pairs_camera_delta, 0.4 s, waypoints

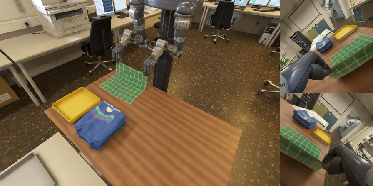R -182 -264 1138, -16 84 51, -60 32 -73, 0, tips 15 40 124, 21 53 125, 5 51 125, -13 47 122, -28 49 110. L 40 -142 1008, -17 84 51, 60 -32 73, 0, tips 14 -41 125, 20 -50 125, 3 -49 126, -13 -47 122, -28 -49 109. Base. Camera 1514, 1 -73 -68

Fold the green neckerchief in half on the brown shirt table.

R: position x=-15 y=+8 z=-19 rotation rx=+5.5 ry=+3.0 rz=-3.2 thumb thumb_x=+2 thumb_y=+16 thumb_z=-6 index index_x=-1 index_y=-9 index_z=-4 middle middle_x=+0 middle_y=-5 middle_z=-3 ring ring_x=+0 ring_y=+0 ring_z=+0 little little_x=+0 little_y=+0 little_z=+0 | L: position x=-15 y=+8 z=-19 rotation rx=+5.4 ry=+3.4 rz=-3.5 thumb thumb_x=+3 thumb_y=-21 thumb_z=-8 index index_x=+0 index_y=+11 index_z=-5 middle middle_x=+1 middle_y=+4 middle_z=-2 little little_x=+0 little_y=-1 little_z=+0 | base forward=+0 left=+0 turn_left=+0.0
